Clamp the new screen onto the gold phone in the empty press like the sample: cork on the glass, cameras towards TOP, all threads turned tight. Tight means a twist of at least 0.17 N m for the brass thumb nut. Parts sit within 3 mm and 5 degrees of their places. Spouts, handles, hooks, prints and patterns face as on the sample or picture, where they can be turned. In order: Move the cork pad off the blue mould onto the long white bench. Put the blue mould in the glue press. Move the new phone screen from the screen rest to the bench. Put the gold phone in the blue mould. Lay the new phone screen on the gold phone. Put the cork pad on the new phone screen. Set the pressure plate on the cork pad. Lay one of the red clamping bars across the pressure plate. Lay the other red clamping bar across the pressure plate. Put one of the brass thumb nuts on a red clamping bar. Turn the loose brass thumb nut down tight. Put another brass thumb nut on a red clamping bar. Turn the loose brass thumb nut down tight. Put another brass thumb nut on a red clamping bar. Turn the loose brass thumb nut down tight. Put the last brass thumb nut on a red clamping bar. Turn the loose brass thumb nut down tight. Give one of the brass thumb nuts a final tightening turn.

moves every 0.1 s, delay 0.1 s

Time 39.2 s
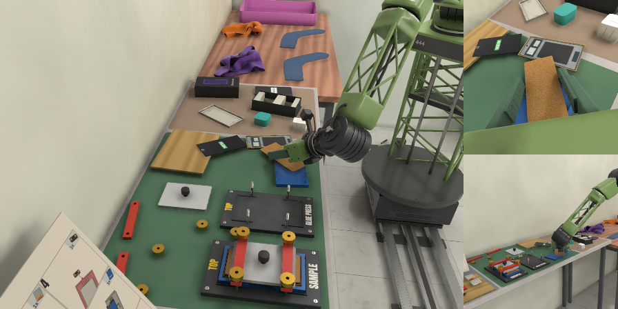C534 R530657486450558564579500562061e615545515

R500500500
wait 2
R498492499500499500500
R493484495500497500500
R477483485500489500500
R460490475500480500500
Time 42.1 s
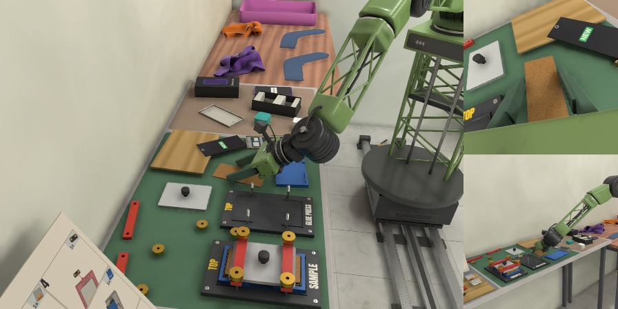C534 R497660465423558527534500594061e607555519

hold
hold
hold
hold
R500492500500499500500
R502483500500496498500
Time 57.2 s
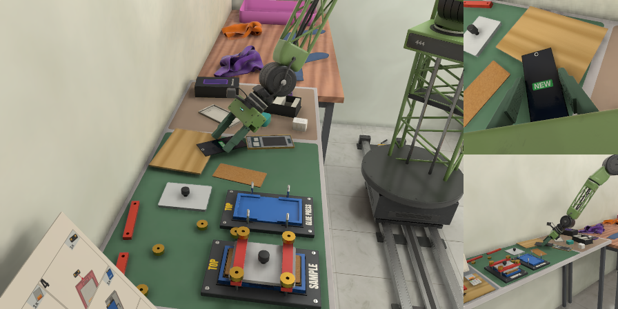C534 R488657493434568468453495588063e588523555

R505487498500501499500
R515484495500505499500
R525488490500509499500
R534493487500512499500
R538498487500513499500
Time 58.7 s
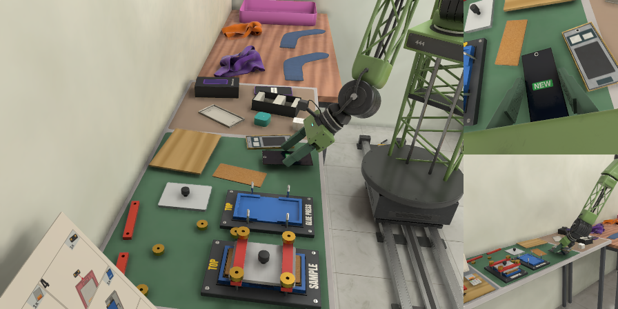C534 R533656477430571503503499600063e619516527

R499500500
hold
hold
hold
R500505500499501500500
R500510500
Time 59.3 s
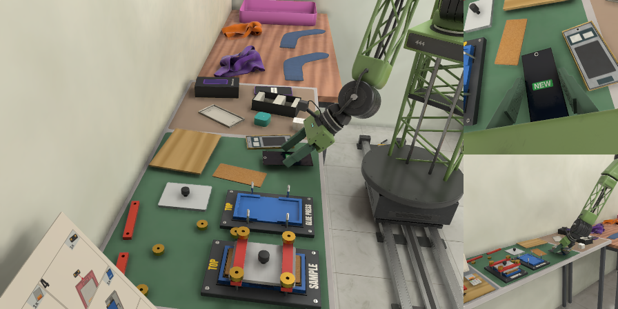C534 R532656477430571503503499600063e618517527

R499510500
R500506500
R500504500
R500504500
R500503500
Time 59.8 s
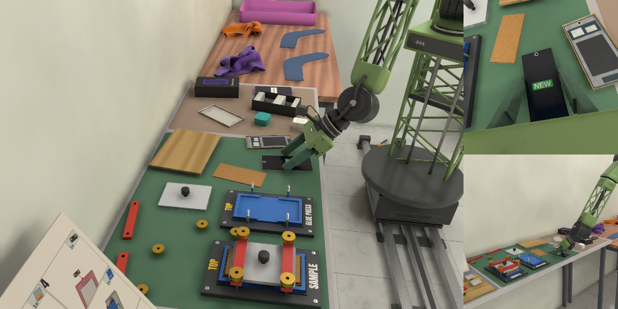C534 R532660476430571503504500600063e618519526

hold
hold
R500500500
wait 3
R500500500500500500510
R500500500500500500506
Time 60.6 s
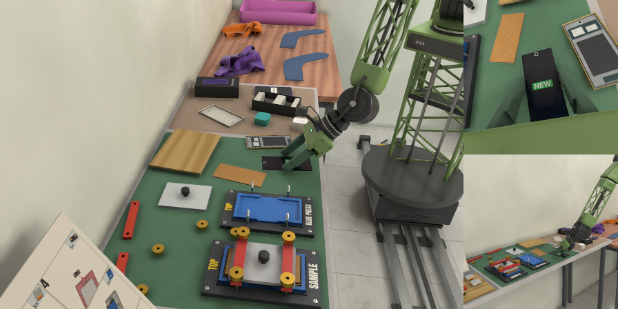C534 R532660476430571503504500600063e618519526

hold
hold
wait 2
R499494501
R498486504
R492479517500498503500
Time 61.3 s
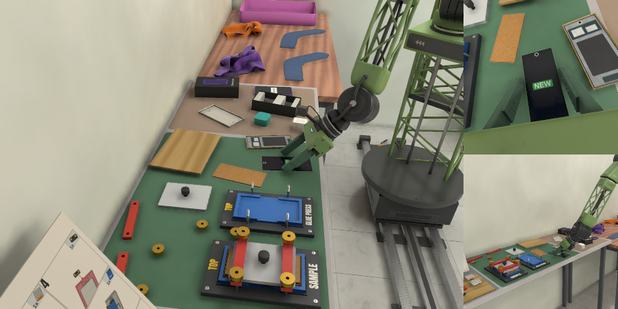C534 R532658477430571503504500600069e618517527

R485479530500497505508
R481485539500496506500
R480493542500495507500
R481499539500495507500
R484502533500497506500
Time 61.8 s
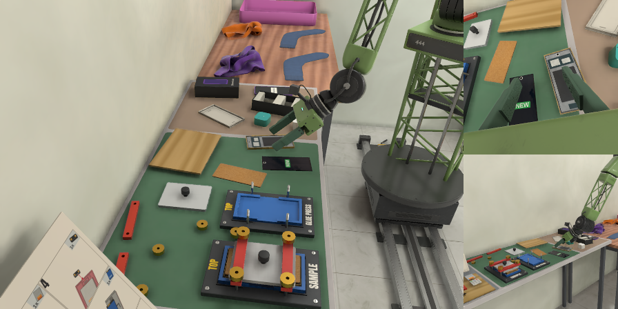C534 R523651495423564497497500600077e611509539

R490507520500498504500
R495509509
R498506503
hold
hold
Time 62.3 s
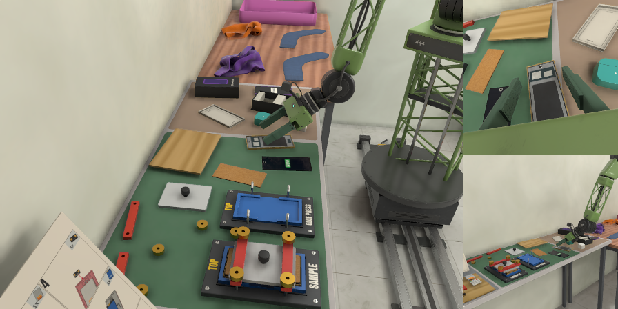C534 R519653502420560495494500600077e607511541

hold
R500507500
R501513500
R500514500
R500509500
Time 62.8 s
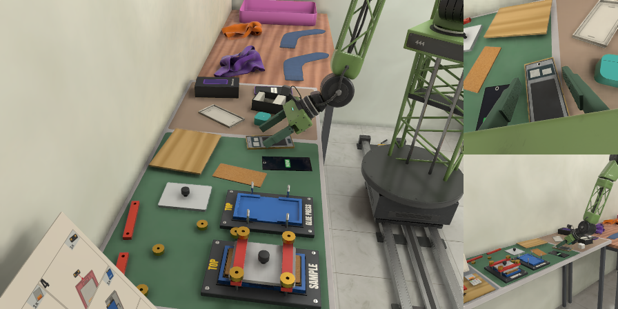C534 R520658502420560495494500600077e605515540

R500506500
R500504500
R500502500
hold
R500501500500500500485
hold
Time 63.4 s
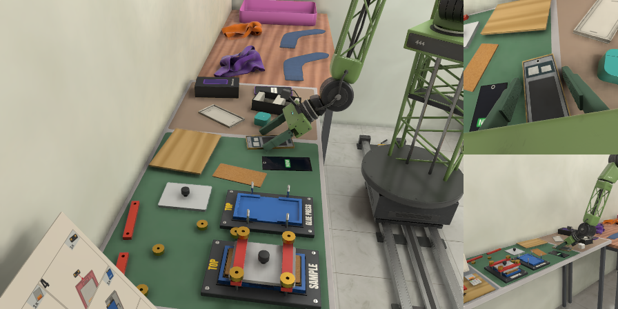C534 R520659502420560495494500600076e605516539

hold
hold
hold
R500500500500500500494
hold
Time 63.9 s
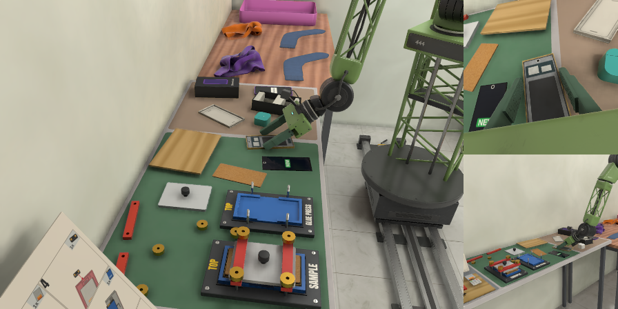C534 R520659502420560495494500600066e605516539

hold
R500492499
R500482497
R499474485500501500500
R497473470500502500500
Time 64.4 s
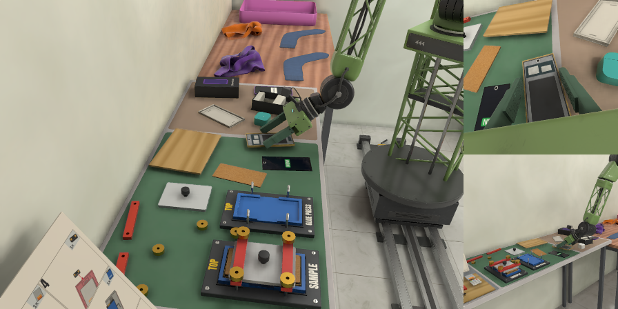C534 R520656502420560495494500600066e606514540

R497480458500503500500
R497486452500504500500
R496492450500504500500
R496494450500503500500
R495494451500503501500
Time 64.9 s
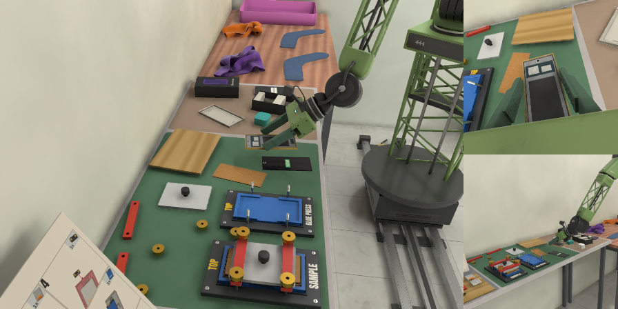C534 R518646480420560500500500600066e614515532

R495493450499504501500
R496494450499504501500
R496493450500503500500
R496494451500503500500
R496495453500503501500
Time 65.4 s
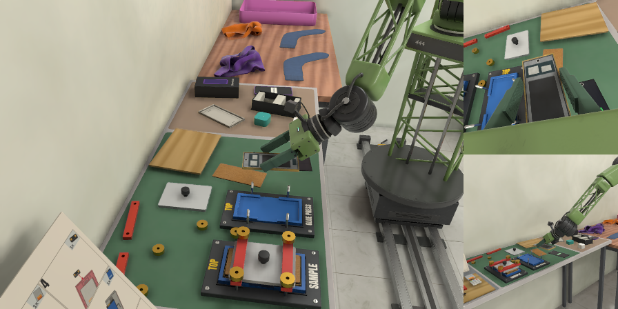C534 R515643453421560506508500600066e619529519

R496497456500503501500
R496501459500502501500
R497509467500502501500
R497516477
R498516487
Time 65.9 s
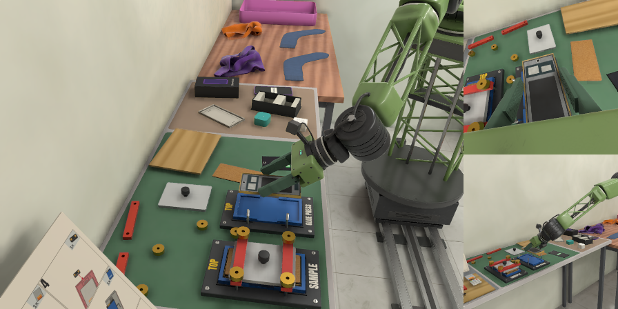C534 R513644429421560511514499599066e621556507

R500512496
R501506500499500500500
R500503500
hold
hold
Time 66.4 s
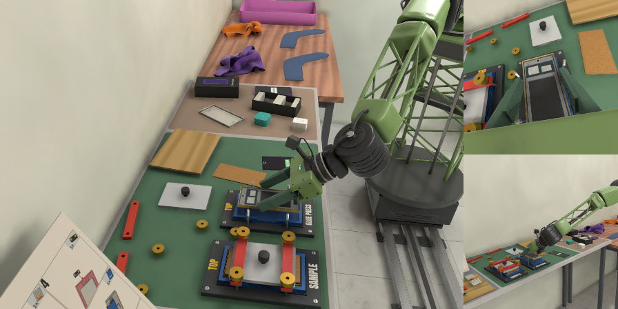C534 R513649427421560511514500599066e621560506

R500507500
R500515500
R499516500
R499509500
R500505500
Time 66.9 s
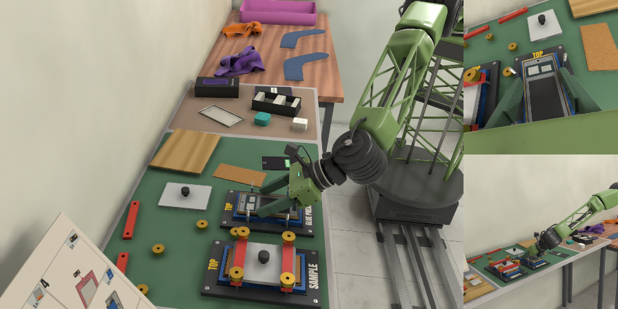C534 R513654427421560511514500599066e621564506

R501505500
hold
hold
hold
R500501500500500500510
R499501500500500500507
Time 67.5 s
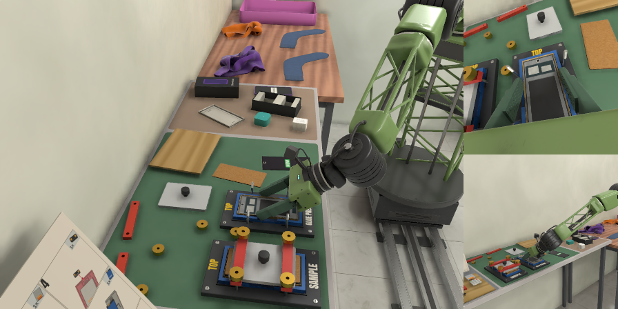C534 R513655427421560511514500599066e621565505

hold
hold
hold
hold
R500494502
R501487504
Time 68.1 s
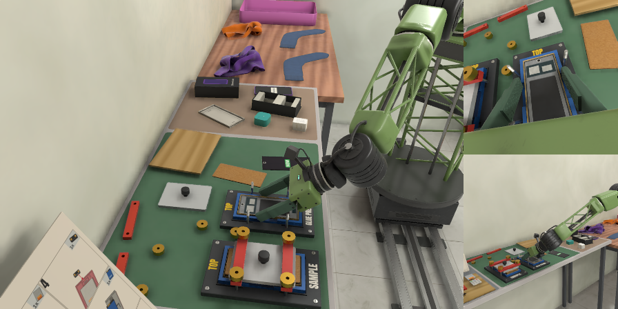C534 R513655427421560511514500599073e621564506

R504482513
R508484522500499500497
R510489530500498500500
R511495533500498499500
R512500536500498499500
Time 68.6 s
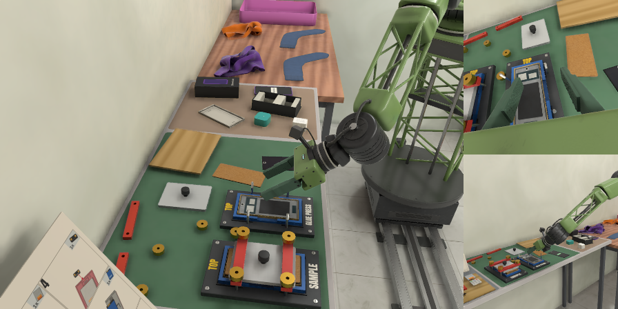C534 R517648439420560509511500599070e621543511

R513501539500498499500
R514503542500498499500
R514503544500498500500
R515503544501498500500
R515504543501498499500
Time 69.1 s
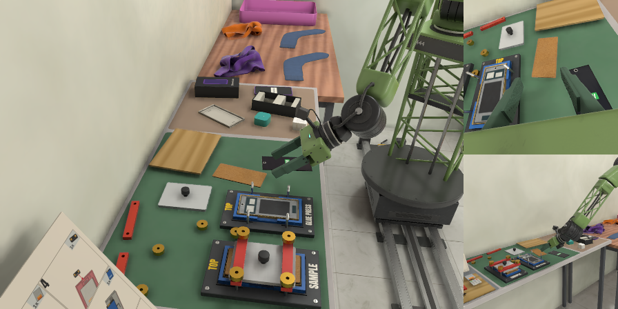C534 R525649462420560505506500600070e621524520

R513507539500498499500
R511508533
R507509521
R503509510501500500500
R500507503
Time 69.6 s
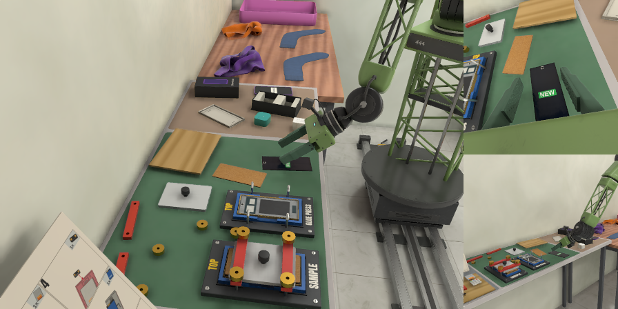C534 R530653476420560503504500600070e620518525

hold
hold
R500507500
R500514500
R500514499
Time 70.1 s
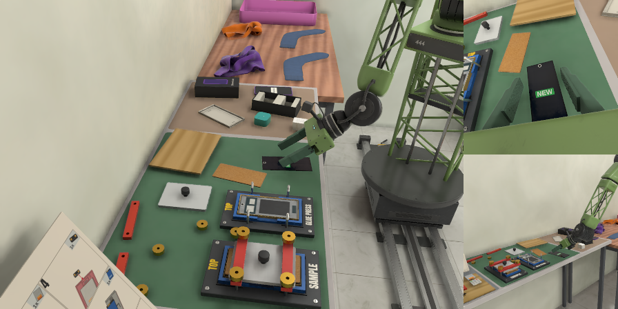C534 R530656477420560503504500600070e619520524

R500509499
R500506500
R500505500
hold
hold
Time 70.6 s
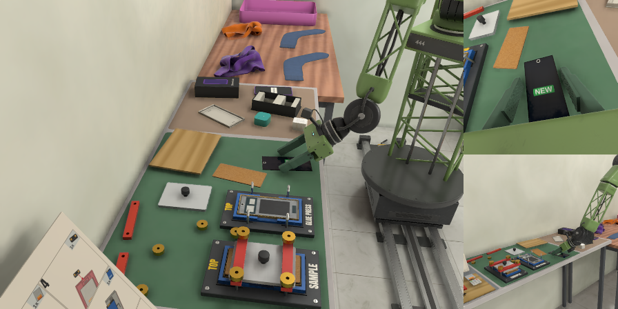C534 R530659476420560503504500600070e618523523

hold
R500502500500499499490
hold
hold
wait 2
R500502500500500500496
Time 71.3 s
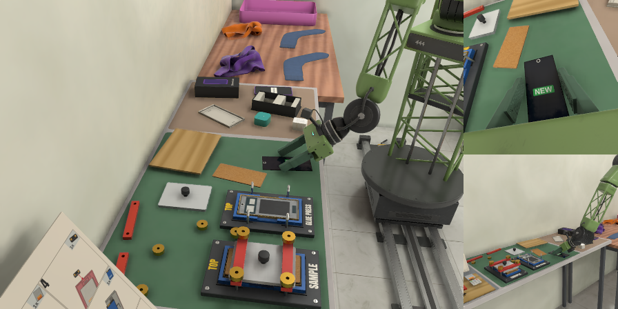C534 R530660476420560503503500600063e618523523

hold
hold
R500493500
R499483498
R496470490500501500500
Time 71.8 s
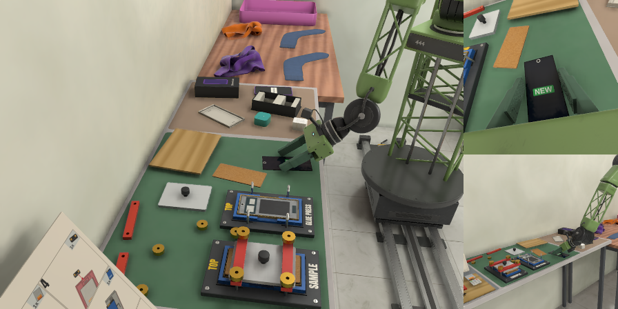C534 R530658476420560503503500600063e619521524

R493465479500502500500
R489472466500502500500
R486484457500502500500
R484494452500502500500
R484495452500502501500
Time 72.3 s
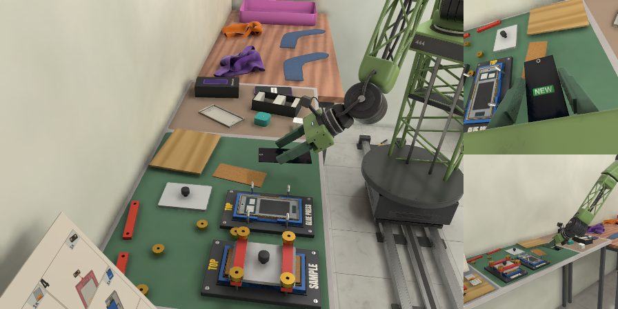C534 R524645460421561506507500600063e622524519

R485496454500502501500
R486498455499502501500
R486499458499502501500
R487501462500502501500
R489505468
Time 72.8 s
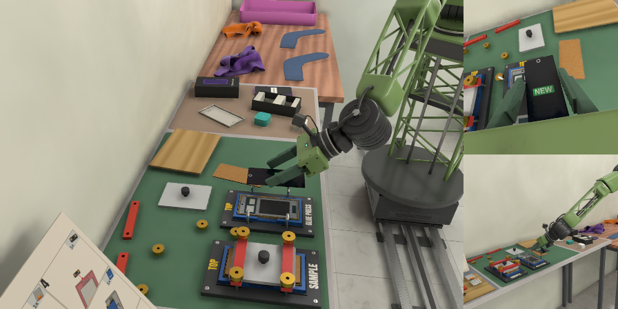C534 R517643436421561509512500599063e622546510

R491509475499501501500
R494511486
R498511494
R500506498
hold
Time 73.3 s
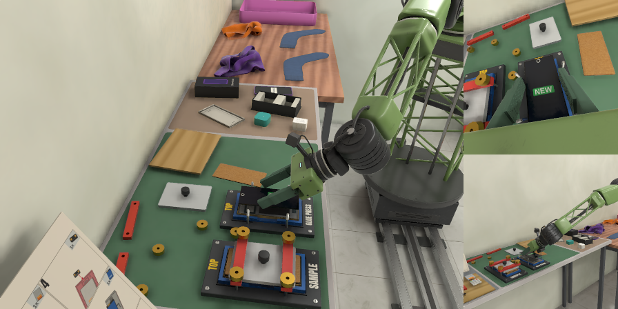C534 R513648427421560510513501599063e621558506

hold
R500500501
R500501501
R500507500501500500500
R500512500
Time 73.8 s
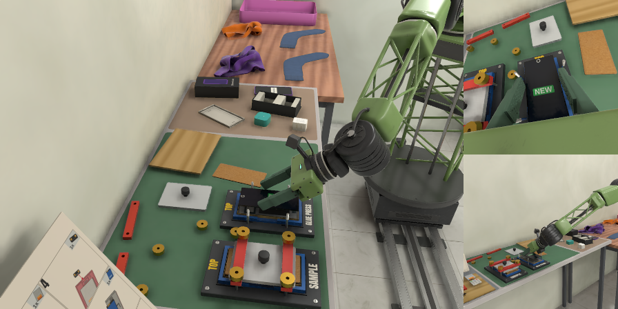C534 R513649427421560510513500599063e621560506

R499512500
R500507500
R500505500
R500504500
R500502500
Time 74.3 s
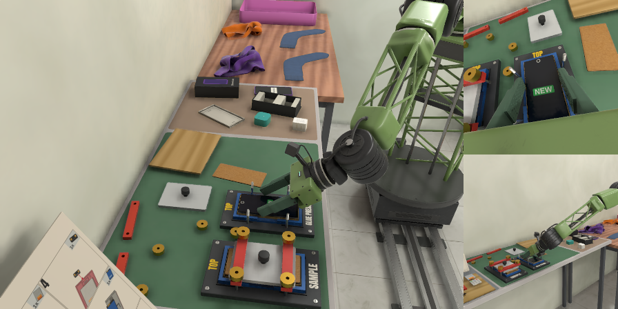C534 R513654427421560511513500599063e621563506

hold
hold
R500501500500500500510
R500501500500500500506
hold
